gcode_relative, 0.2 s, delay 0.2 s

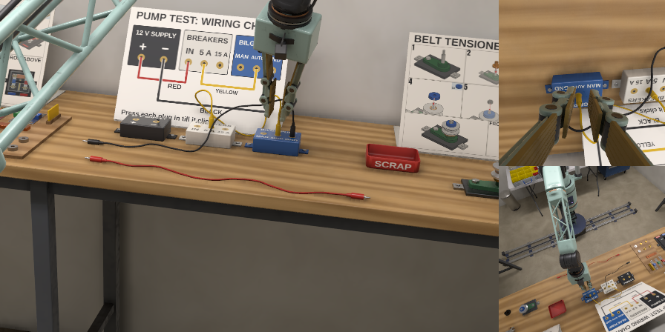R 1150 -208 120, 38 6 -92, 16 98 13, 23. Camera -377 -323 586, 92 10 -37, 14 -99 7

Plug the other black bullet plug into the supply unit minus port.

G91 G1 X-8.4 Y35.3 Z6.8 A4.8 B4.9 C-4.4 S35.8
